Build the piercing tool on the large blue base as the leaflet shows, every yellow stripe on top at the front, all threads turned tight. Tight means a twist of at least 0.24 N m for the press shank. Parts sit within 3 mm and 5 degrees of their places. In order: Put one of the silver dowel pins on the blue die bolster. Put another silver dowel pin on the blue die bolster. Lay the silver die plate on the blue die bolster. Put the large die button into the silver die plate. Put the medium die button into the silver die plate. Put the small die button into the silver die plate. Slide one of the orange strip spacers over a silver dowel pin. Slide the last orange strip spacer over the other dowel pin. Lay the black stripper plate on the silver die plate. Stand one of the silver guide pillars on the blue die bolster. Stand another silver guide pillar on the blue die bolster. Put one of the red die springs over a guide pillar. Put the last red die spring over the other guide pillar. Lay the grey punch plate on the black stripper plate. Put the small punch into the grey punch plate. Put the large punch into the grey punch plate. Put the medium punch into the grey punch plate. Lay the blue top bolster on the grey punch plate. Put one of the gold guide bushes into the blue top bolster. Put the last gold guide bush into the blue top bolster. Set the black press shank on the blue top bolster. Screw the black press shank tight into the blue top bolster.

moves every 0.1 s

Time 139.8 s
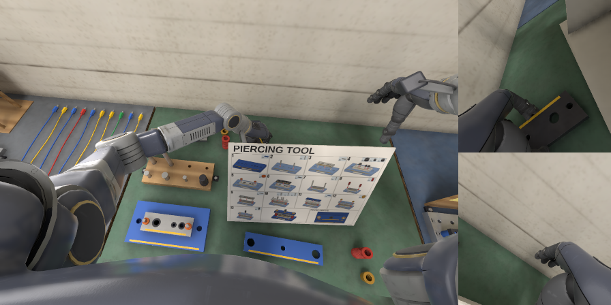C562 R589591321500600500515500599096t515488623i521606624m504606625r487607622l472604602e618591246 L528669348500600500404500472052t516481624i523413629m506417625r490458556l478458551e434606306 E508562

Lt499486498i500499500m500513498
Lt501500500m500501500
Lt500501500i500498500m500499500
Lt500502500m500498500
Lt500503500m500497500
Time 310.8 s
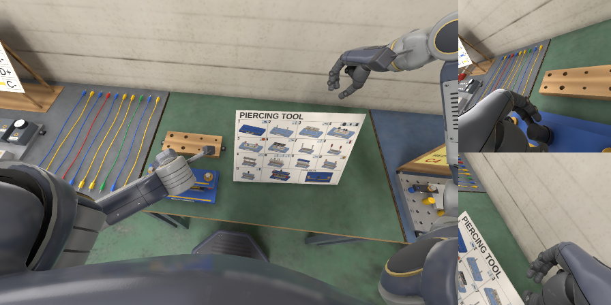C562 R572592344500600500464500593017t515531625i523563625m506563625r490540566l479539560e613588268 L458651315500600501559501419032t515477624i524430625m506431626r490460566l479461559e404615259 E508562

L500499499499505499500i500505500m500505500
L499499499499506499500t500496500i500505500m500506500
L499499499500511500500i500505500m500506500
L499500499500517500500t500497500i500505500m500501499
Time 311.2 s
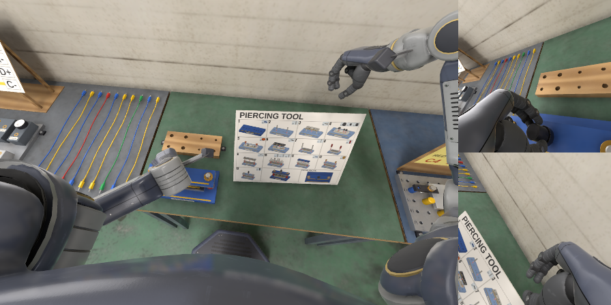C562 R572592344500600500464500593017t515531625i523563625m506563625r490540566l479539560e613588268 L458651315500600500549500413021t515472624i524436625m506437626r490460566l479461559e400611259 E508562

L500500499500525500500t500501500i500505500
L500500498500533500500t500498500i500501500m500503499
L500500498500541500500t500492498i499502499m500507499r500499498l500499499
L500499498500544499500t500486496i499505498m500509498r500500497l501500497
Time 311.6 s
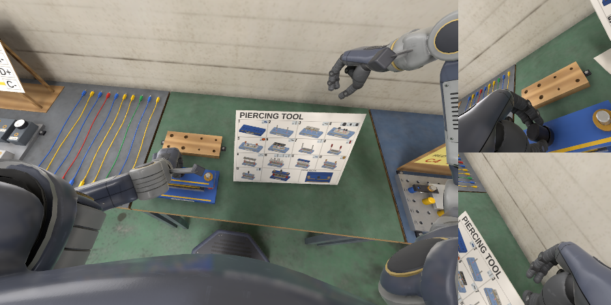C562 R572592344500600500464500593017t515531625i523563625m506563625r490540566l479539560e613588268 L458651315499600500503500400019t516472624i524438626m506438625r490460565l478461559e385592261 E508562

L500499498500538499500t500486496i499507497l501499497
L500499498500529499500t500486496i499508497m500508497r500500497
L500499499500516499500r500500497l501499498
Lt499487496l500500498
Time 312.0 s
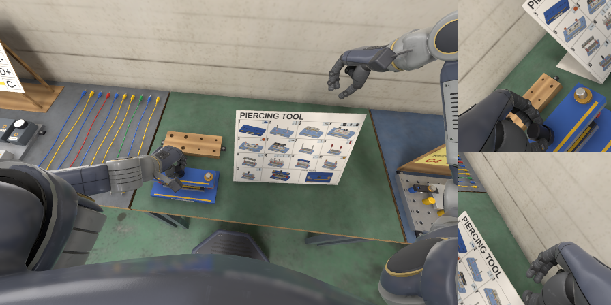C562 R572592344500600500464500593017t515531625i523563625m506563625r490540566l479539560e613588268 L458651315500600499460499408018t517471624i524438625m506439626r490460562l479460556e377572266 E508562

Lt498488497i499506498m500507497r500500497l500500498
Lt498491498i499505499m500506498l500500498
Lt498493498i499504499m500504498
L501499498500498500500t500497500i500501500m500502500r500500501l501500500
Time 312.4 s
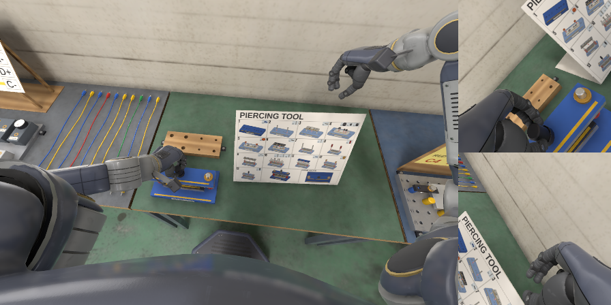C562 R572592344500600500464500593017t515531625i523563625m506563625r490540566l479539560e613588268 L458651315500600500460500408018t516471624i524438625m506439626r490460559l478460553e377571266 E508562

L501499498500496500500t500501500i500499500m500499500l500500501
L500499498500490500500t500502500i500498500m500498500
L500499498500483500500t500503499i500497499m500497499l500500501
L501500498500474500500t501504500i500496500m500496500
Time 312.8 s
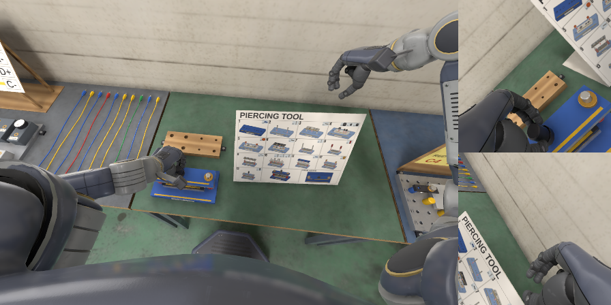C562 R572592344500600500464500593017t515531625i523563625m506563625r490540566l479539560e613588268 L458651315500600499475499403023t516473624i524436625m506436626r490460560l478460554e379579262 E508562

L501500499500466500500t500503500i500494500m500492499r500500502l500500502e525556491
L500500499500458501500t499502500m500494499e536562499
L500499500500454501500m500497500r500500502e544560510
L500499500500460501500r500500502l500500502
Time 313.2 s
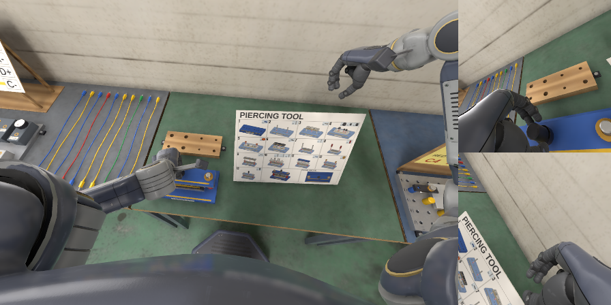C562 R572592344500600500464500593017t515531625i523563625m506563625r490540566l479539560e613588268 L458651315501600500534499406032t516476624i524430625m506429625r490460562l478460556e393604261 E508562

L500500499500470501500r500500502
L500500498500483501500r500500502
Lr500500502l501500501
Lr500500502l501500501
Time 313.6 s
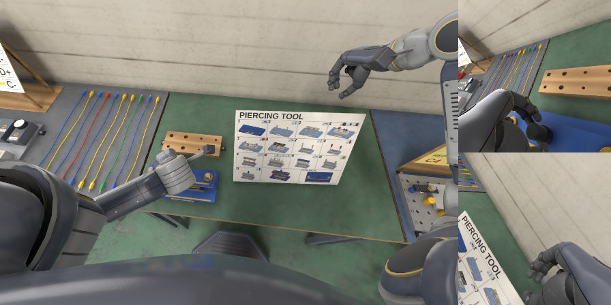C562 R572592344500600500464500593017t515531625i523563625m506563625r490540566l479539560e613588268 L458650315500600500559500420032t515477624i524430625m506429626r490460565l478460558e403614261 E508562

hold
L499500499l500501501
hold
Lt500496500i500505500m500506499
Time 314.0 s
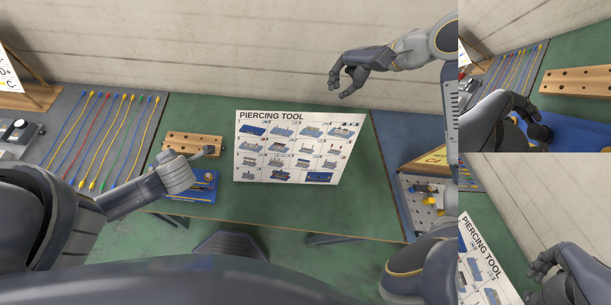C562 R572592344500600500464500593017t515531625i523563625m506563625r490540566l479539560e613588268 L458651315500600500559500419032t515477624i524430625m506429626r490460566l478461559e403614261 E508562

L499500499500502500500
L499500499500504500500i500505500m500505500
L499500499500505500500t499497500i500505500m500504500
L499500500500508500500t499497500i500505500m500499500
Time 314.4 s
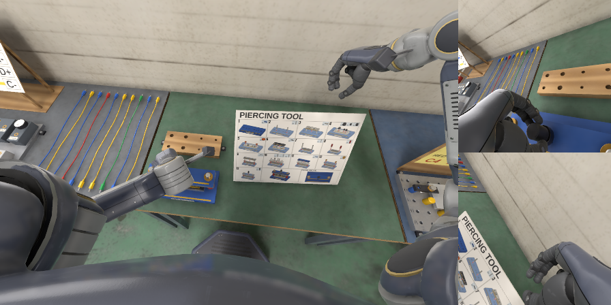C562 R572592344500600500464500593017t515531625i523563625m506563625r490540566l479539560e613588268 L458651315500600500555500417022t515473624i524436625m506435625r490460566l478461559e401612261 E508562

L499501500500514500500i500505500m500499500
L499501499501521500500t500499500i499501500m500502500
L499500499501529500500t501493498i499502499m500505499r500500498l501500499
L499500499500537500500t501487497i499505498m500507498r500500497l501499497
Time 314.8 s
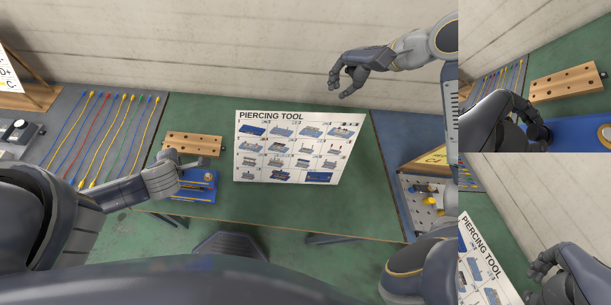C562 R572592344500600500464500593017t515531625i523563625m506563625r490540566l479539560e613588268 L457651315500600500527501404020t516472624i524438626m506437625r490460566l478461559e390600263 E508562

L499500499500544500500t500486496i499506498m500506498
L499499499500542499500t499486496i499507498m500506498r500500497l501500497
L499499499500534499500r500500497l500500498
L499499499500522500500m499507497l500500498
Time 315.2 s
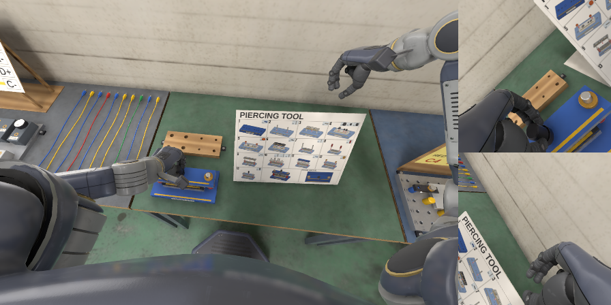C562 R572592344500600500464500593017t515531625i523563625m506563625r490540566l479539560e613588268 L458651315500600500468500405018t517470624i524439625m507437625r490460562l479461556e378574267 E508562

L499499499500510500500r500500497l500500498
hold
Lt498487496m500506498r500499497l500499498
hold
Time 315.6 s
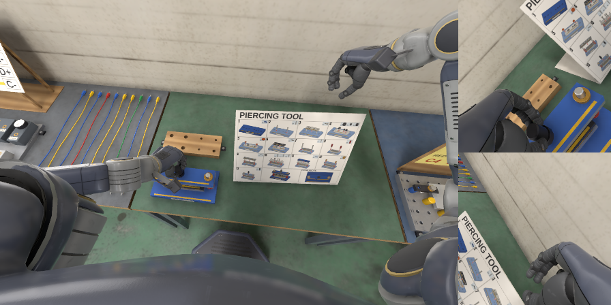C562 R572592344500600500464500593017t515531625i523563625m506563625r490540566l479539560e613588268 L458651315500600500460500408018t517470624i524438625m506437625r490460559l479460553e377569268 E508562

L499499500500499500500t499494498i499503499m500503499r500500499l500500499
L499499500500497500500t501500500i500501500m500501500r500501501l500501501
L499499500501493500500t500502500i500498500m500499500e502510497
L499499499501487500500t500502500i500497500m500497500r500500501
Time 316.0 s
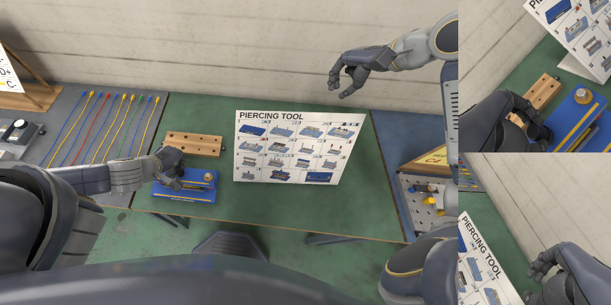C562 R572592344500600500464500593017t515531625i523563625m506563625r490540566l479539560e613588268 L458651315500600500465500406020t517472624i524438626m506437625r490460559l478460553e377572268 E508562

L499499499500478500500t500503500i500496500m500496500
L500499499500470500500t499504500i500493500m500494500r500500502l501500502
L500499499500462500500r500500503e528561493
L500499499500455500500t499502500r500500504l500500502
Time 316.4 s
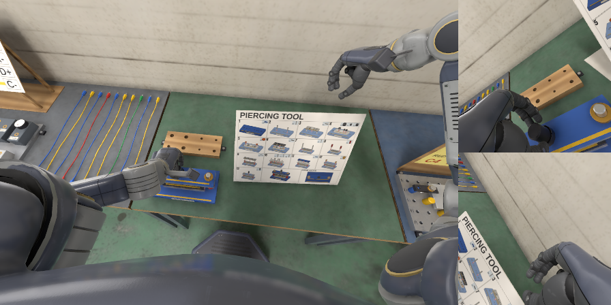C562 R572592344500600500464500593017t515531625i523563625m506563625r490540566l479539560e614588268 L457651315501600500508500400031t516476624i524431625m506431625r490460561l479461555e385592262 E508562

L500500499500456500500r500499503l500500502
L501500499500464501500r500499504
L501500498500477501500t499500500r500500502l500500502
L500500498500490501500r500500502l500500502
